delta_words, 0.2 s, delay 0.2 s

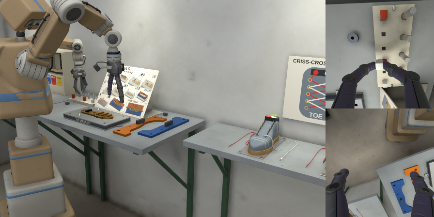R -197 337 1363, 0 100 0, -47 0 88, 126, tips 0 -74 146, 0 74 147. L -541 508 2166, 1 100 1, 61 -2 79, 9, tips 0 13 145, 0 -13 146. Base. Camera 593, 0 28 96, 100 0 0

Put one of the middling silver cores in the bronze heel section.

R right 0 tipaway 0 L right 27 up 23 near 91 tipaway 0 close 9t500485493i500524488 B500500500
